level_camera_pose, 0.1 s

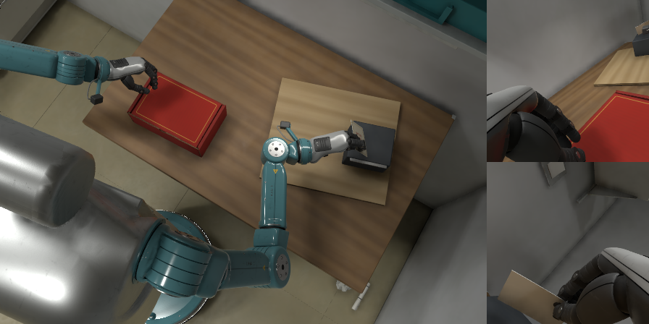R 287 1173 375, 76 65 6, 65 -76 7, 0, tips 15 43 124, 22 52 125, 5 54 125. L -257 1182 545, 34 93 -16, -77 18 -62, 8, tips 15 -35 124, 21 -58 126, 4 -58 126. Base. Camera 1328, 0 96 27, 100 0 0
R572793344576565506565424507000t500500500i500500500m500500500 L436795386534593484423518438008t500500500i500500500m500500500 B500500500

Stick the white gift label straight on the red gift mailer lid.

R564792352569568524564427522000t502519492i498487494m500494497
